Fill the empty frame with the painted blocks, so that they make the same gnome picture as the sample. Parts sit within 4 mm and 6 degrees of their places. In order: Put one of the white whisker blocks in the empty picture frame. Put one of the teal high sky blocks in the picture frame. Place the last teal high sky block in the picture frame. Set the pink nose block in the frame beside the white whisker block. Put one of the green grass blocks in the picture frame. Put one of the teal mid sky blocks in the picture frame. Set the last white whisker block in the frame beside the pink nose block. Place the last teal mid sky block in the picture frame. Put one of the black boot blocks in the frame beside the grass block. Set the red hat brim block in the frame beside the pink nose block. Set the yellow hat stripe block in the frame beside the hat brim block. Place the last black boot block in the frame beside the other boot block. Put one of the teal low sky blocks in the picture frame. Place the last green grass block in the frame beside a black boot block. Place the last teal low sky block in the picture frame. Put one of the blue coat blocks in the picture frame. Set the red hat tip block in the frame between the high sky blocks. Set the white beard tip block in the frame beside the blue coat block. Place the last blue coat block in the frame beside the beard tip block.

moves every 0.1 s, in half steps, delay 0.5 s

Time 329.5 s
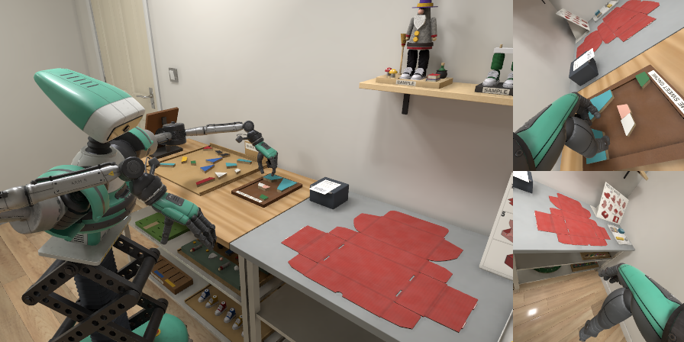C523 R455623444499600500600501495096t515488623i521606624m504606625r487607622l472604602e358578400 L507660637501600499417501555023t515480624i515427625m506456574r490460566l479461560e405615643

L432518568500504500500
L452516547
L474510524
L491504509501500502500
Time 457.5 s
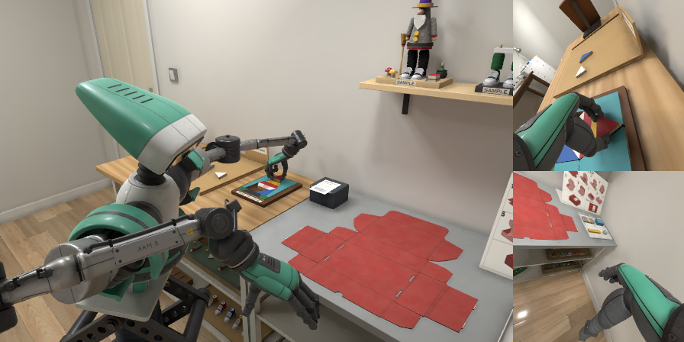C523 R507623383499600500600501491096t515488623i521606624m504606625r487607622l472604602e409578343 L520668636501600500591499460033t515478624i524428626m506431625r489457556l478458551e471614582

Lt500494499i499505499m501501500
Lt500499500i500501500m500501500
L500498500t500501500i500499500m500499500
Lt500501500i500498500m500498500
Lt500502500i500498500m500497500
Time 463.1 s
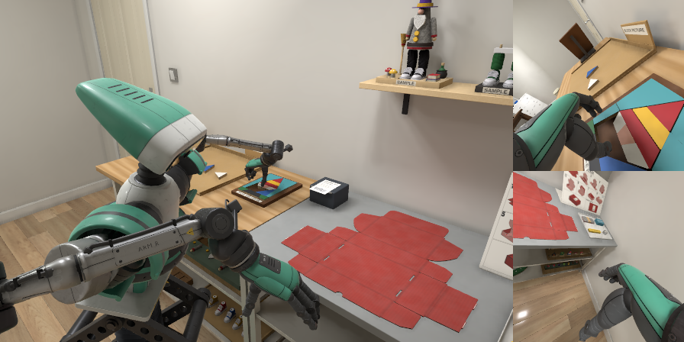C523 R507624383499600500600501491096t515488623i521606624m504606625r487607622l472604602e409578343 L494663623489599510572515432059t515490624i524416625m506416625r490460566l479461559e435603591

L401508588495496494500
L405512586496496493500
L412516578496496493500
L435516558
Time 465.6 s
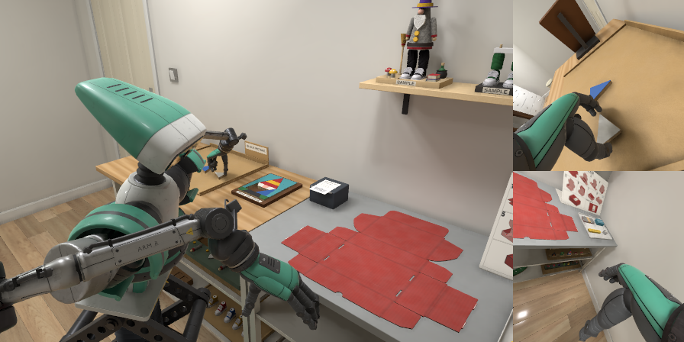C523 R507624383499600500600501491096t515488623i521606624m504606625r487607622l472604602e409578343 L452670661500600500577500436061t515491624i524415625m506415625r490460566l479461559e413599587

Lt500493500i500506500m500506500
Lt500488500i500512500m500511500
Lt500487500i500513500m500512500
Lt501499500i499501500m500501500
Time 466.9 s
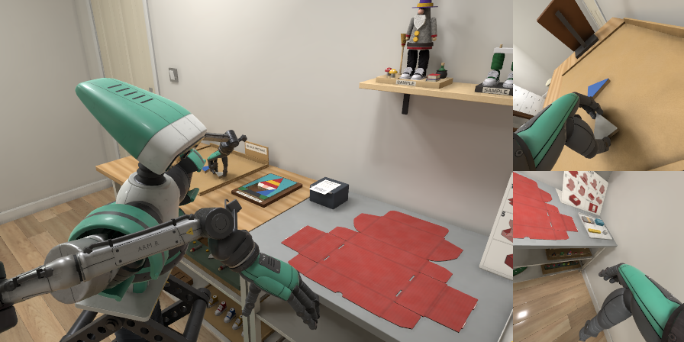C523 R507623383499600500600501491096t515488623i521606624m504606625r487607622l472604602e409578343 L452671661500600500577500436044t515482624i524423626m506423625r490460563l479461556e413600587

L540488464500566500500
L540490464500566500500l500499499
L537492463498566501500r500499498e462498479
L540492464498566501500e465502480
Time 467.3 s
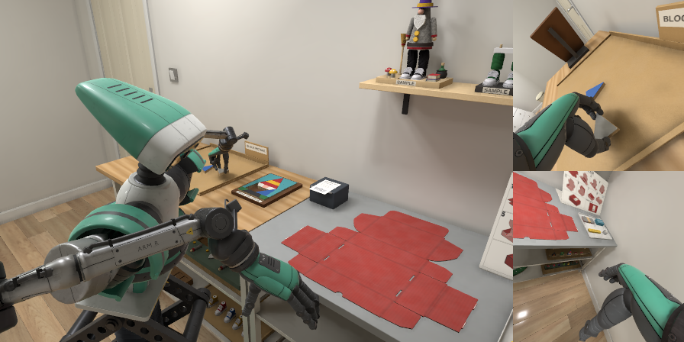C523 R507623383499600500600501491096t515488623i521606624m504606625r487607622l472604602e409578343 L457665657500600500557500418042t515481624i525424626m505424625r490460559l479460553e406596584

L540494464500566500500
L540496464499564498500r499499499l500499499
L539496462497564499500
L539496462498566501500
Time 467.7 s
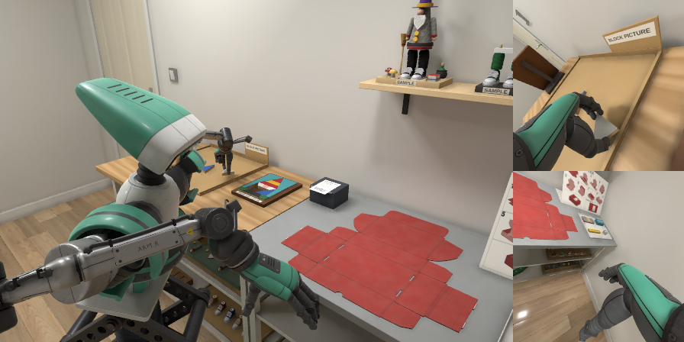C523 R507623383499600500600501491096t515488623i521606624m504606625r487607622l472604602e409578343 L465663650500600500514501401042t515481624i525424626m505424625r490459557l479460552e399594580

L541498461500566500500e487510493
L540498464500566500500e492516497
L542500463499566498500e496520502
L542500463500566500500e503522505
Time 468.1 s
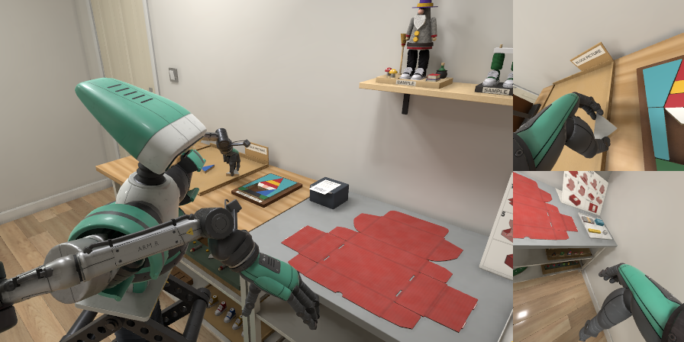C523 R507624383499600500600501491096t515488623i521606624m504606625r487607622l472604602e409578343 L473662642500600500469500405042t515481624i525424626m505424625r490458556l478459551e394594576

L542502463500566500500e507530510
L541502461498566501500e512538514
L543502460498566501500e518542518
L543506460500566500500
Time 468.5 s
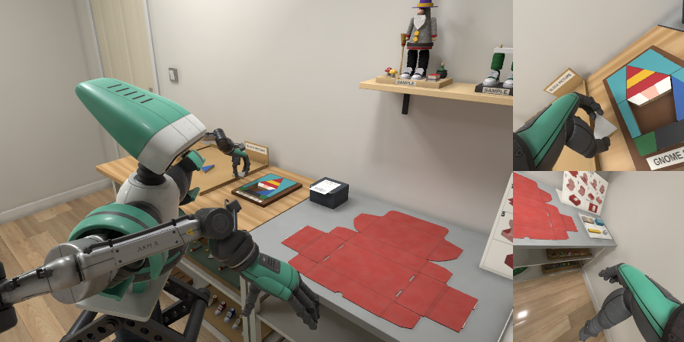C523 R507624383499600500600501491096t515488623i521606624m504606625r487607622l472604602e409578343 L480662635500600501434501425042t515481624i525424626m505424625r490458556l478458551e392595575

L543508460500566500500
L544508462500564500500
L542510463500562500500
L535512467500552500500
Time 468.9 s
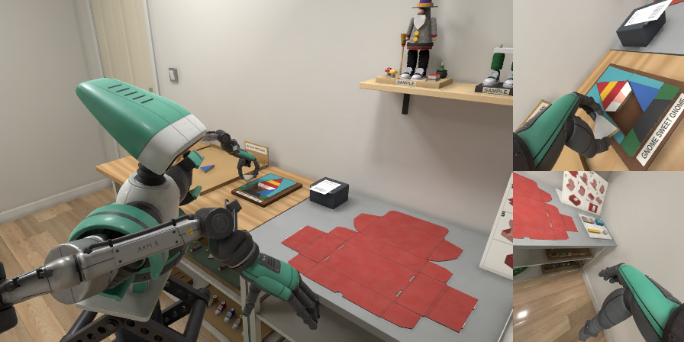C523 R507623383499600500600501491096t515488623i521606624m504606625r487607622l472604602e409578343 L489662628501600501408501462042t515481624i525424626m505424625r490458556l478458551e393601577

L524510477500538500500
L513506487498522501500
hold
hold
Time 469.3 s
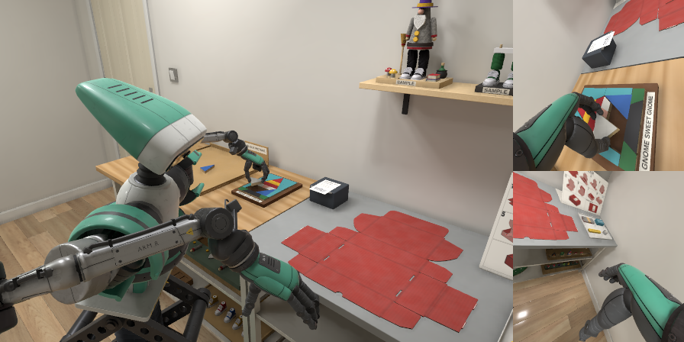C523 R507623383499600500600501491096t515488623i521606624m504606625r487607622l472604602e409578343 L497663620501600501400501506042t515481624i525424626m505424625r490458556l478458551e400608582

hold
L500500500
hold
L499502498499498498500
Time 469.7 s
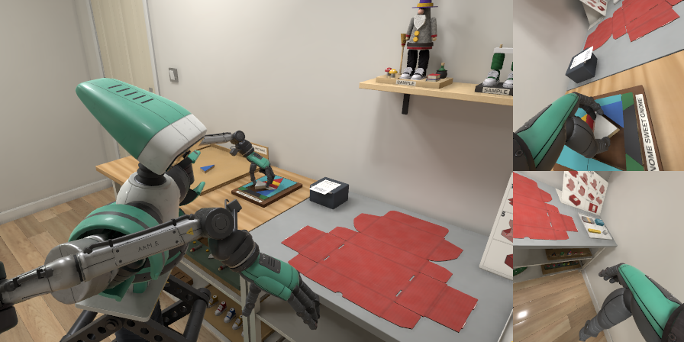C523 R507623383499600500600501491096t515488623i521606624m504606625r487607622l472604602e409578343 L502665615501600500404501529042t515481624i525424626m505424625r490458556l478458551e407611585

L498504496498498496500
L497508495500498496500
L498510496
L499510498
L500508500
L500506500
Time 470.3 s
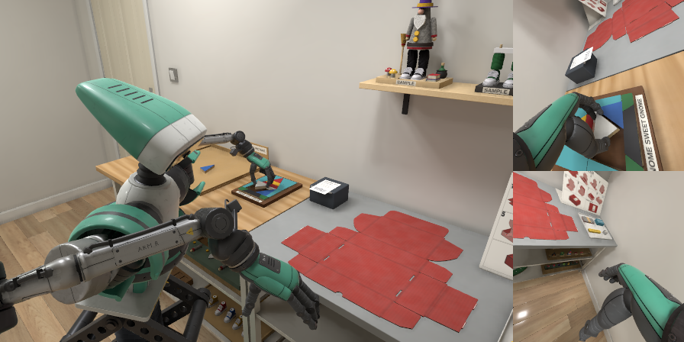C523 R507624383499600500600501491096t515488623i521606624m504606625r487607622l472604602e409578343 L502665615502600500404502528042t515481624i525424626m505424625r490458556l478458551e407611585

L498506501
L498504501
L501504502
L502502504
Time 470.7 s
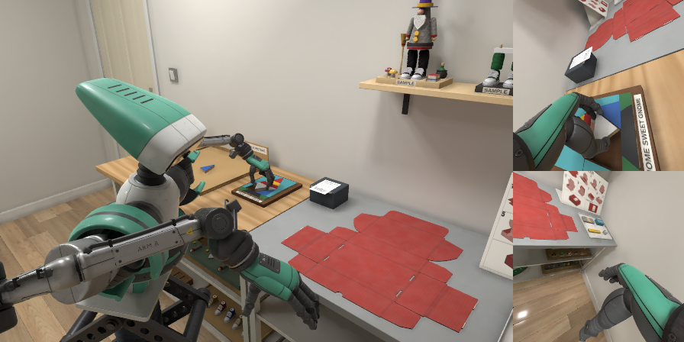C523 R507623383499600500600501491096t515488623i521606624m504606625r487607622l472604602e409578343 L502667615504600500404504528042t515481624i525424626m505424625r490458556l478458551e405611585

hold
hold
hold
L500498500t501490498i499505499r500499500l500500501
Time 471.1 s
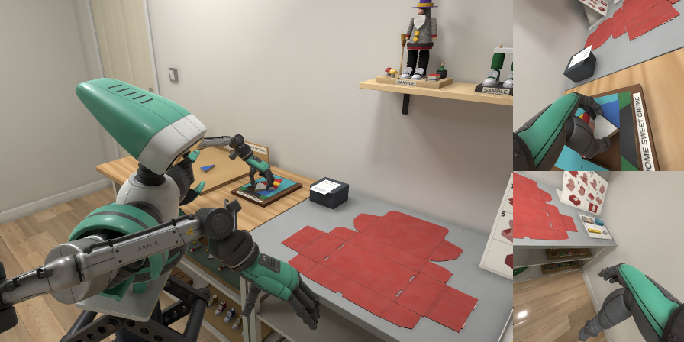C523 R507623383499600500600501491096t515488623i521606624m504606625r487607622l472604602e409578343 L502669615504600500404504528042t515481624i525424626m505424625r490458556l478458551e406612585

Lt500498500i499500500m501500500r500502502
L500498500t500507500i499493500m501493500r500502505l501502504
Lt500510500i499491500m501491500r500502509l501502507
Lt500511500i499492500m501491500l501502506
Lt500506500m500495500
Lt500502500i500499500m500499500r500500502l500500502
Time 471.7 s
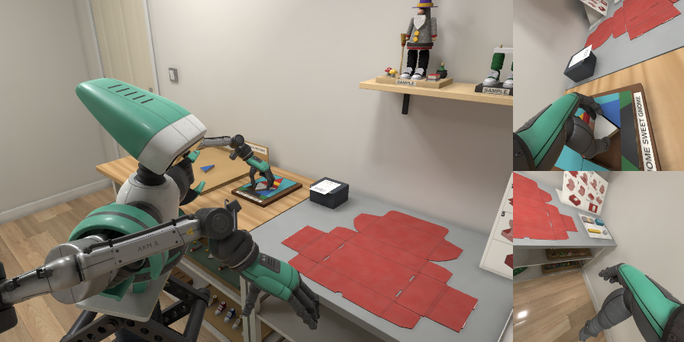C523 R507623383499600500600501491096t515488623i521606624m504606625r487607622l472604602e409578343 L502669615504600500404504528043t515482624i525424625m505424625r490458556l478458551e406612585

hold
hold
hold
L500478500
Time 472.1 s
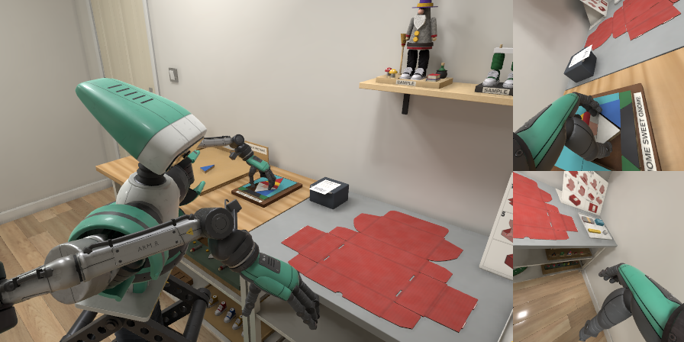C523 R507623383499600500600501491096t515488623i521606624m504606625r487607622l472604602e409578343 L502668615504600500404504528062t515491624i524415626m506415626r490460565l479461558e406612585

L500462500499500498500
L503476501495500489500
L505508502492500479500
L504526503494500483500
L501526502
L500518500499500498500
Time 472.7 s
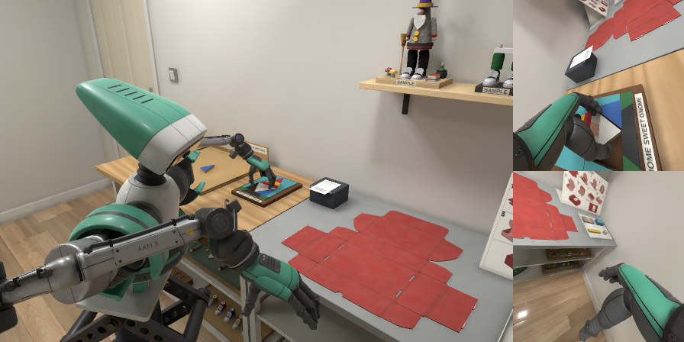C523 R507623383499600500600501491096t515488623i521606624m504606625r487607622l472604602e409578343 L502665615504600500404504528063t515492624i524414626m506414626r490460566l478461559e406611585

L501510497
L504504498
L505500497
hold
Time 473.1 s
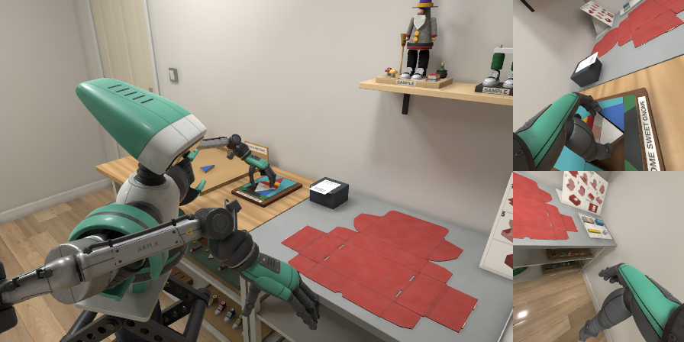C523 R507623383499600500600501491096t515488623i521606624m504606625r487607622l472604602e409578343 L503668616514599496405514528063t515492624i524414626m506414626r490460566l478461559e404615584

L500494500
L498478501
L498464501
L497472499
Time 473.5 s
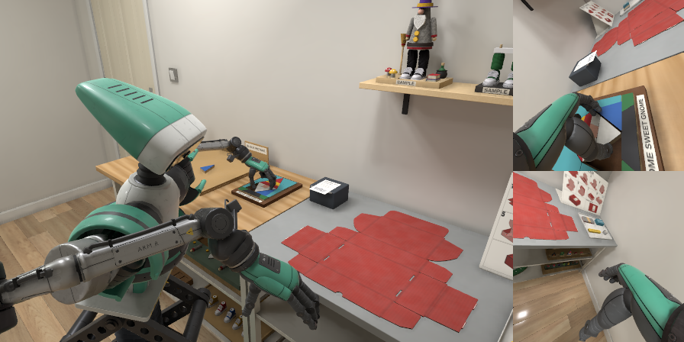C523 R507623383499600500600501491096t515488623i521606624m504606625r487607622l472604602e409578343 L503669615514599496405515528063t515492624i524414626m506414626r490460566l478461559e404615584

hold
L500498500
hold
hold
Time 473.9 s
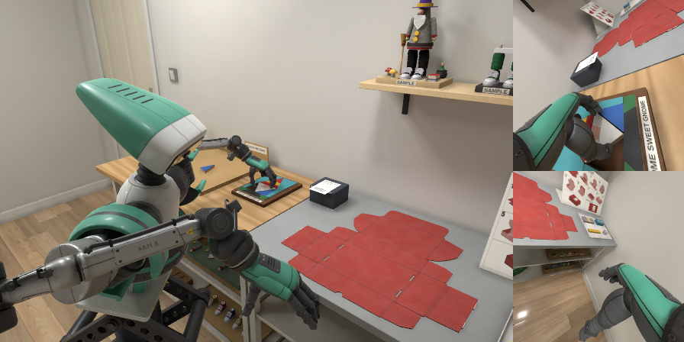C523 R507623383499600500600501491096t515488623i521606624m504606625r487607622l472604602e409578343 L504666615514599496405515528063t515492624i524414626m506414626r490460566l478461559e404615584

L496496504500486500500t500498500m500501500e488500495
L489494510501472502500t500493500i500502500m500503499r500500499l501500499
L480492517501454502500t500497500m500502500r500500501l501500500
L474492520501442502500t500497500m500502500r501500500
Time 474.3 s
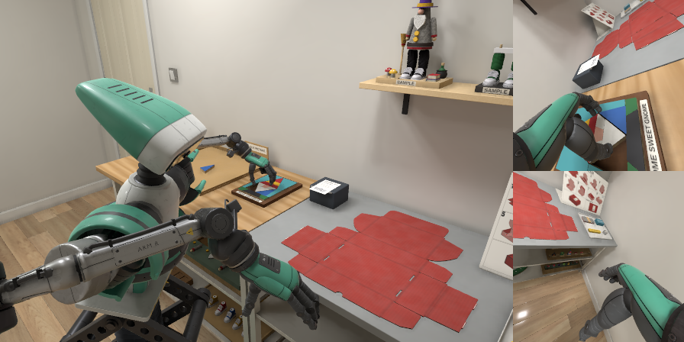C523 R507624383499600500600501491096t515488623i521606624m504606625r487607622l472604602e409578343 L503664615514599496405515528063t515492624i524414626m506414626r490460566l478461559e404614584

L472490523501436502500t500501500i500501500r500500501l500500501
L472490523502436504500i500501500e471438479
L472492525499434503500e485432483
L471494526499434503500t500501500e493432486
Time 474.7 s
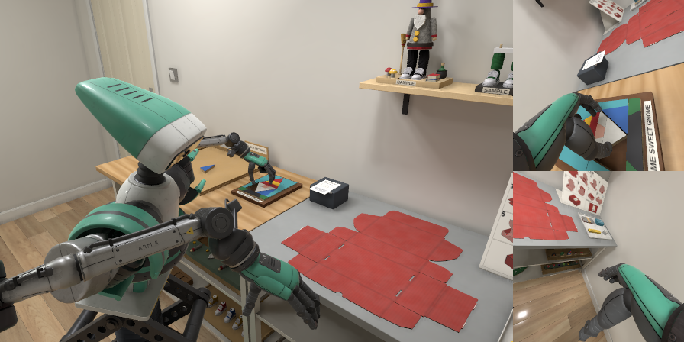C523 R507623383499600500600501491096t515488623i521606624m504606625r487607622l472604602e409578343 L502663617514599498402514515058t515489624i524415626m506416625r490460566l479461559e402613583

L470494529499434503500e499442489
L468494530499434503500e501466493
L468496530498432501500e501488497
L467496532498432501500e503500501
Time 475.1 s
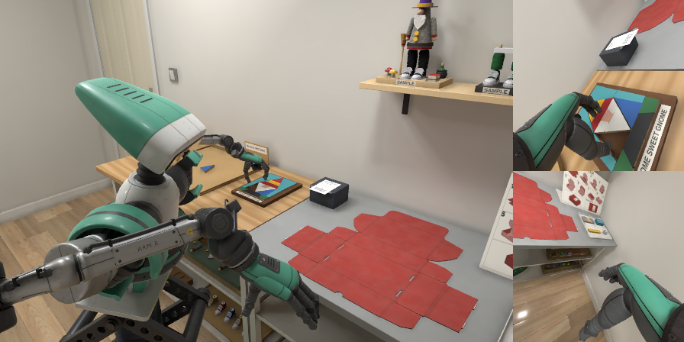C523 R507624383499600500600501491096t515488623i521606624m504606625r487607622l472604602e409578343 L496662621511599503405511472057t515488624i524417626m506417625r490460566l479461560e394604578

L465496533498432501500
L464496534498434501500
L462496535498434501500
L461498538498434501500
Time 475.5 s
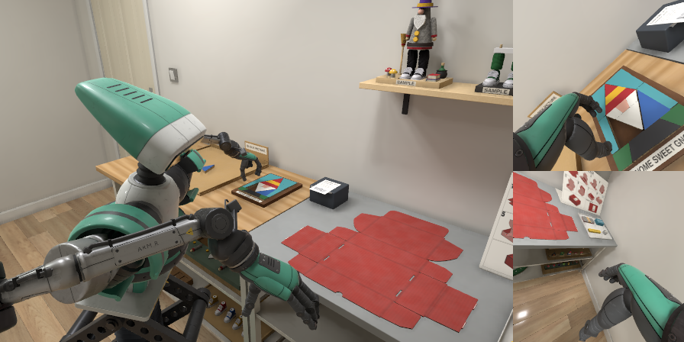C523 R507624383499600500600501491096t515488623i521606624m504606625r487607622l472604602e409578343 L489661628506600506431508428057t515489624i524417626m506417625r490460567l479461560e394592576

L457498540496434502500
L456500541496434502500
L451500545498434501500e528510520
L449500546498434501500
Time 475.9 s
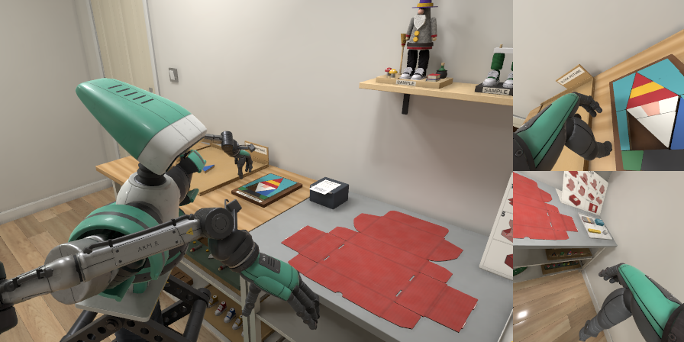C523 R507623383499600500600501491096t515488623i521606624m504606625r487607622l472604602e409578343 L482660635503600506470507405057t515489624i524417626m506417625r490460567l479461560e396593577

L443500551497434499500
L438502554497434499500
L429504563497434499500
L422506571498436501500
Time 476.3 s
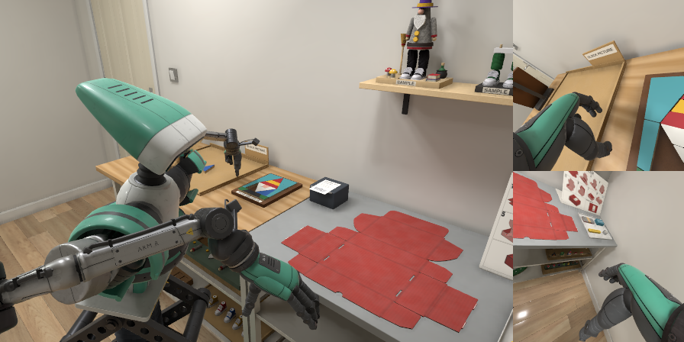C523 R507623383499600500600501491096t515488623i521606624m504606625r487607622l472604602e409578343 L474660642500600504510504401057t515489624i524417626m506417625r490460567l479461560e400593580

L411508581500442500500
L404510585500448500500
L404514585499462498500
L412516578502476499500
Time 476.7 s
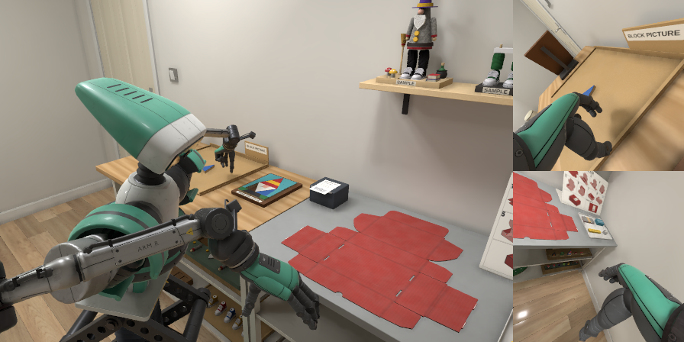C523 R507624383499600500600501491096t515488623i521606624m504606625r487607622l472604602e409578343 L460661654499600501558501419057t515489624i524417626m506417625r490460567l479461560e407595584

L431512559503488501500
L456508538
L480504519
hold
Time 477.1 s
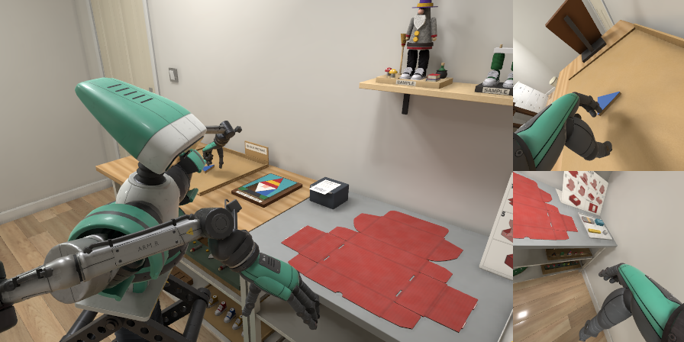C523 R507623383499600500600501491096t515488623i521606624m504606625r487607622l472604602e409578343 L444663669500600499582500443057t515489624i524417626m506417625r490460567l479461560e413598587

hold
L500500500
hold
hold
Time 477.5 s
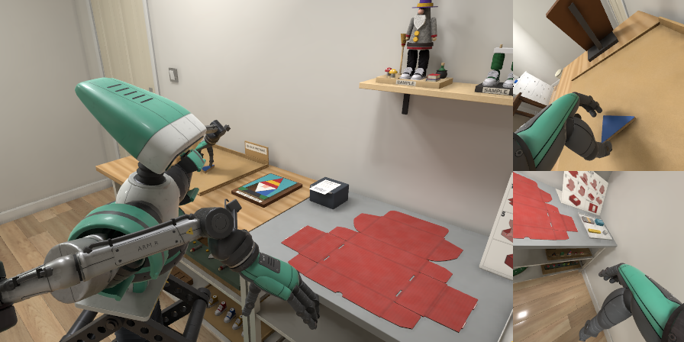C523 R507623383499600500600501491096t515488623i521606624m504606625r487607622l472604602e409578343 L432666680500600499586500450057t515489624i524417626m506417625r490460567l479461560e420602589

L499514503
L499528503500502500500
L499532503
L501524502
L500514500
L500508500
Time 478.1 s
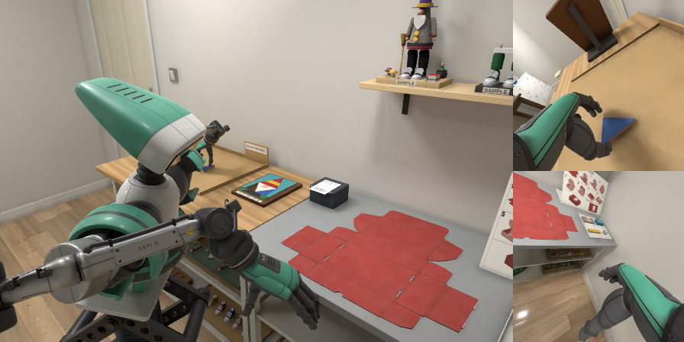C523 R507623383499600500600501491096t515488623i521606624m504606625r487607622l472604602e409578343 L432666680500600500586500449057t515489624i524417626m506417625r490460567l479461560e421603590

hold
hold
hold
Lt500494500i500505500m500506500
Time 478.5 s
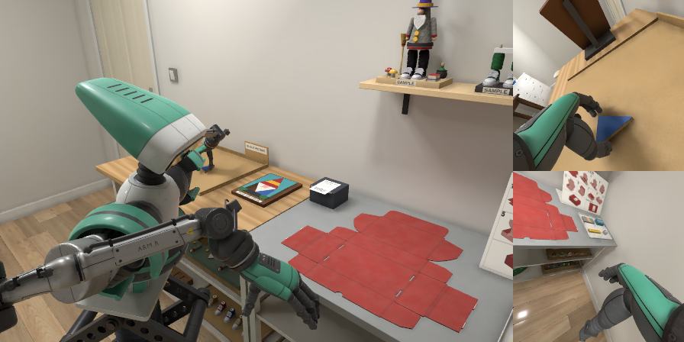C523 R507623383499600500600501491096t515488623i521606624m504606625r487607622l472604602e409578343 L431671681500600500586500449057t515489624i524417626m506417625r490460567l479461560e422604590

Lt500489500i500511500m500511500
Lt500488500i500512500m500512500
Lt500499500i500501500m500501500
Lt501496499i500501499m500500499r500500498l500500499
Lt501491498i499503499m500501499r500500497l500500497
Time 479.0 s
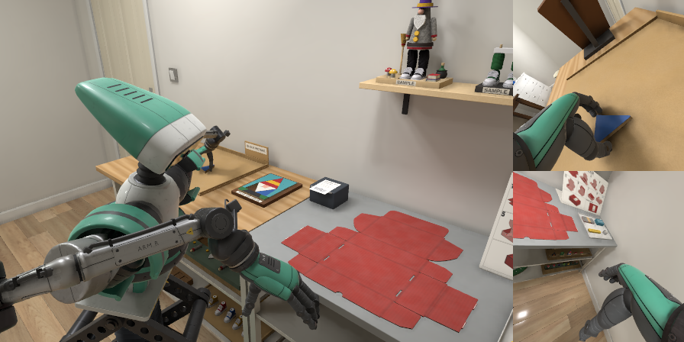C523 R507623383499600500600501491096t515488623i521606624m504606625r487607622l472604602e409578343 L431673681500600500586500449057t515489624i524417626m506418625r490460567l479461560e423604590

L500490500t501489498i499505499m500503499l501500497
L502474499t501489499i499508499m500505499r500500497
L514464484500498500500m500506499r500500497l501499498
L539466458500496500500i499509499l500500498e469484491
L568472430500492500500m500504499r500500497l500500498
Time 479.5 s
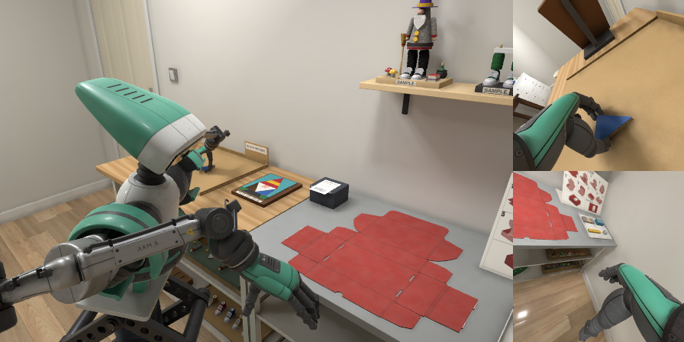C523 R507623383499600500600501491096t515488623i521606624m504606625r487607622l472604602e409578343 L431672681500600500586500449043t515482624i524424626m506426625r490460566l479461560e423604590

L587478411500490500500t501489498l500500498
L600484400500488500500i499507499r500499497l500499498
L601488395500488500500
L603492394497488499500r500499498l500499498
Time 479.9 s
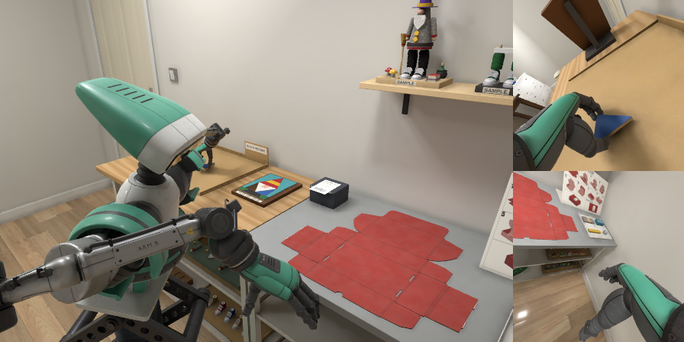C523 R507623383499600500600501491096t515488623i521606624m504606625r487607622l472604602e409578343 L433667679500600500586500449039t515480624i524424625m506428625r490460562l479460556e419602589

L603496394497488499500
L603500394498488501500
L603504394498488501500r500499499l500499499e555498510
L601510395498488501500e563496509
